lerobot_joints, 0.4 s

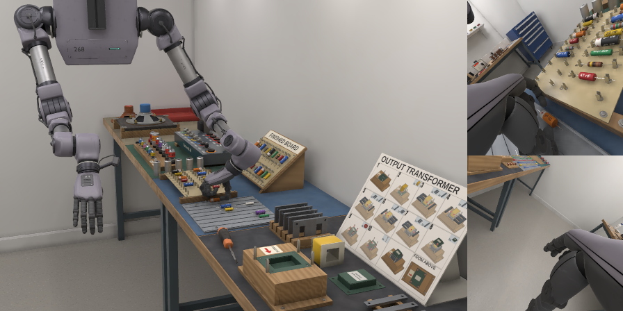R joints 26 -12 61 164 51 -172, 621 -38 901, 0 -1 -100, 100 0 0, 96, tips 15 -12 123, 26 105 124, 5 106 125, -16 106 122, -40 102 103. L joints 1 28 76 64 -100 -118, 292 376 816, -6 -7 -100, 37 92 -8, 21, tips 15 -21 109, 23 -71 110, 5 -44 74, -11 -40 66, -27 -38 59. Torso joints 606. Base. Camera 2176 -24 1516, -94 23 -27, 24 97 1
{"right_j1.pos": 26.4, "right_j2.pos": -12.2, "right_j3.pos": 61.2, "right_j4.pos": 163.8, "right_j5.pos": 51.4, "right_j6.pos": -172.4, "right_grip.pos": 100, "right_thumb_x.pos": 15.0, "right_thumb_y.pos": -12.1, "right_thumb_z.pos": 123.1, "right_index_x.pos": 25.9, "right_index_y.pos": 105.4, "right_index_z.pos": 124.4, "right_middle_x.pos": 5.0, "right_middle_y.pos": 106.3, "right_middle_z.pos": 125.3, "right_ring_x.pos": -16.1, "right_ring_y.pos": 106.2, "right_ring_z.pos": 121.7, "right_little_x.pos": -39.7, "right_little_y.pos": 102.0, "right_little_z.pos": 103.2, "left_j1.pos": 0.8, "left_j2.pos": 27.6, "left_j3.pos": 76.2, "left_j4.pos": 64.1, "left_j5.pos": -100.5, "left_j6.pos": -118.2, "left_grip.pos": 22, "left_thumb_x.pos": 15.2, "left_thumb_y.pos": -21.3, "left_thumb_z.pos": 108.5, "left_index_x.pos": 23.1, "left_index_y.pos": -71.1, "left_index_z.pos": 109.7, "left_middle_x.pos": 5.0, "left_middle_y.pos": -43.6, "left_middle_z.pos": 74.0, "left_ring_x.pos": -11.3, "left_ring_y.pos": -40.1, "left_ring_z.pos": 65.8, "left_little_x.pos": -27.0, "left_little_y.pos": -37.5, "left_little_z.pos": 59.3, "t1.pos": 606.3, "forward.pos": 0.0, "left.pos": 0.0, "turn_left.pos": 0.0}

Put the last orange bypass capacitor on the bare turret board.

{"right_j1.pos": 26.5, "right_j2.pos": -12.2, "right_j3.pos": 61.2, "right_j4.pos": 163.9, "right_j5.pos": 51.4, "right_j6.pos": -172.4, "right_grip.pos": 100, "right_thumb_x.pos": 15.0, "right_thumb_y.pos": -12.0, "right_thumb_z.pos": 123.1, "right_index_x.pos": 25.9, "right_index_y.pos": 105.4, "right_index_z.pos": 124.4, "right_middle_x.pos": 5.0, "right_middle_y.pos": 106.3, "right_middle_z.pos": 125.3, "right_ring_x.pos": -16.1, "right_ring_y.pos": 106.2, "right_ring_z.pos": 121.8, "right_little_x.pos": -39.7, "right_little_y.pos": 102.0, "right_little_z.pos": 103.2, "left_j1.pos": 2.3, "left_j2.pos": 26.5, "left_j3.pos": 73.6, "left_j4.pos": 61.9, "left_j5.pos": -101.1, "left_j6.pos": -121.5, "left_grip.pos": 22, "left_thumb_x.pos": 15.3, "left_thumb_y.pos": -21.4, "left_thumb_z.pos": 108.2, "left_index_x.pos": 23.3, "left_index_y.pos": -71.2, "left_index_z.pos": 109.6, "left_middle_x.pos": 5.0, "left_middle_y.pos": -43.4, "left_middle_z.pos": 73.6, "left_ring_x.pos": -11.5, "left_ring_y.pos": -39.8, "left_ring_z.pos": 65.7, "left_little_x.pos": -27.1, "left_little_y.pos": -37.5, "left_little_z.pos": 59.4, "t1.pos": 606.3, "forward.pos": -0.2, "left.pos": 0.0, "turn_left.pos": 0.0}
